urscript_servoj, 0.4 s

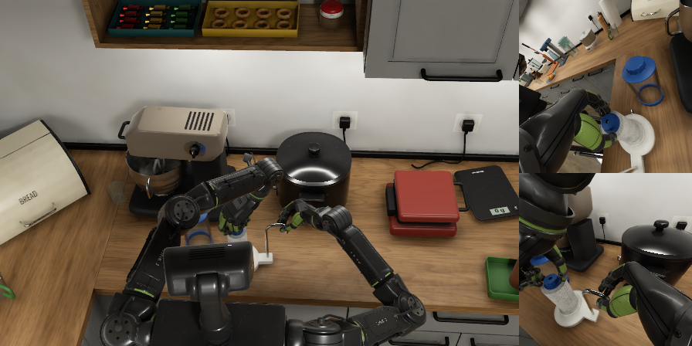R joints 45 45 -39 107 -111 60 -132, 521 -112 173, -9 64 -77, 99 14 1, 10, tips 15 34 125, 23 59 125, 7 59 125, -10 40 67, -21 39 60. L joints 103 -11 -118 45 115 -116 170, 504 25 182, 0 1 -100, 52 -86 -1, 39, tips 15 -20 125, 24 -73 125, 6 -74 125, -10 -41 66, -22 -39 59. Torso joints 468. Camera -603 -194 1637, 67 9 -74, 8 -100 -4
servoj([0.7933, 0.7778, -0.6783, 1.8600, -1.9410, 1.0445, -2.3032]) # right
rq_move(228) # right
set_thumb([0.015, 0.034, 0.125]) # right
set_index([0.023, 0.059, 0.125]) # right
set_middle([0.007, 0.059, 0.125]) # right
set_ring([-0.010, 0.040, 0.067]) # right
set_little([-0.021, 0.039, 0.060]) # right
servoj([1.7967, -0.2003, -2.0585, 0.7825, 2.0032, -2.0175, 2.9757]) # left
rq_move(153) # left
set_thumb([0.015, -0.020, 0.125]) # left
set_index([0.024, -0.073, 0.125]) # left
set_middle([0.006, -0.074, 0.125]) # left
set_ring([-0.010, -0.041, 0.066]) # left
set_little([-0.022, -0.039, 0.059]) # left
set_torso([0.468])

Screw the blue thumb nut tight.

servoj([0.7933, 0.7778, -0.6780, 1.8589, -1.9402, 1.0442, -2.3042]) # right
rq_move(229) # right
set_middle([0.006, 0.059, 0.125]) # right
servoj([1.7951, -0.1986, -2.0562, 0.7849, 1.9994, -2.0168, 2.9704]) # left
rq_move(178) # left
set_thumb([0.015, -0.026, 0.125]) # left
set_index([0.024, -0.069, 0.125]) # left
set_middle([0.006, -0.069, 0.125]) # left
set_little([-0.021, -0.039, 0.059]) # left
